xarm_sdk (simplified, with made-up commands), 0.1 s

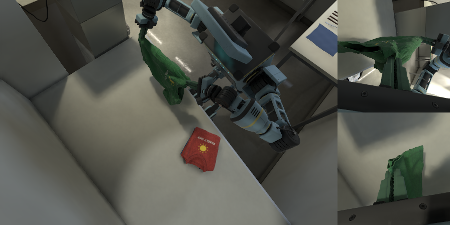R 487 -339 325, 34 2 -94, -94 -6 -34, 3. L 455 56 355, 22 -86 -47, -27 -51 82, 2. Base. Camera 855 373 1117, -28 -29 -92, -83 55 8
right.set_servo_cartesian([487.3, -339.4, 324.9, -159.8, 0.1, -86.5])
right.set_gripper_position(27)
left.set_servo_cartesian([455.1, 56.3, 355.0, 119.8, -20.0, 3.6])
left.set_gripper_position(19)
base.move(0.0, 0.0, 0.0)

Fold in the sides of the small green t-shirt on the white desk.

right.set_servo_cartesian([507.5, -338.2, 311.1, -160.6, -0.3, -87.0])
right.set_gripper_position(0)
left.set_servo_cartesian([475.3, 58.6, 336.8, 119.8, -20.1, 3.6])
left.set_gripper_position(8)
base.move(0.2, 0.0, 0.0)
